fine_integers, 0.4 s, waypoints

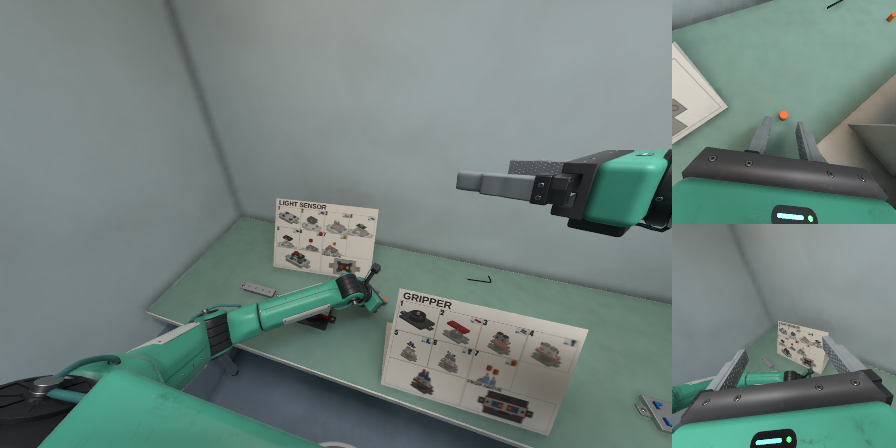R 437 -105 1506, 64 70 -32, 71 -69 -11, 110. L 615 -11 916, 47 -47 -74, -71 -70 0, 36. Base. Head 15 40. Camera 138 22 1637, 74 20 -64, 26 -96 0
43703,-10484,150628,-20475,-7729,-14023,11000,61506,-1120,91620,24945,-10365,9527,3625,0,0,0,2672,6899

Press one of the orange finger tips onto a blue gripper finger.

43680,-10493,150635,-20479,-7741,-14029,11000,63801,-3389,87788,24944,-10381,9533,3625,-3,3,-1,2672,6899
